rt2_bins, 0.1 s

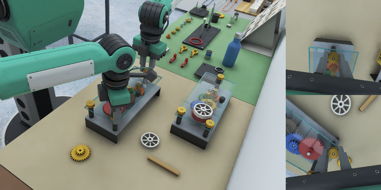R 561 -184 106, 0 0 -100, 78 -63 0, 24. L 513 70 106, 0 0 -100, 100 -6 0, 24. Base. Camera 843 -570 605, -35 67 -65, 85 52 9

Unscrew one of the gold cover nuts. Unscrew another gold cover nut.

0 128 128 128 128 128 128 165 128 128 128 128 128 128 164 128 128 128
